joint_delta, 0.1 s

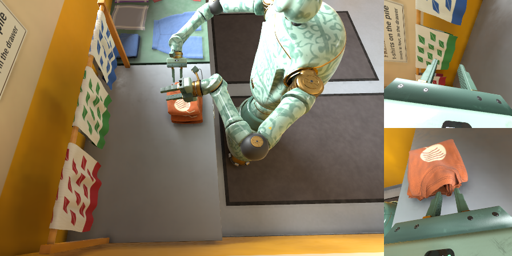R joints 75 36 -91 70 -57 53 -99, 560 -89 865, 5 82 -57, 100 -6 0, 30. L joints 99 48 -95 124 37 -86 25, 601 171 1123, 97 -5 -25, -25 1 -97, 49. Torso joints 313. Base. Camera 524 683 1896, -2 -41 -91, -100 7 -1

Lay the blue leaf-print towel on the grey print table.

R508522502514498516495503 B500500500
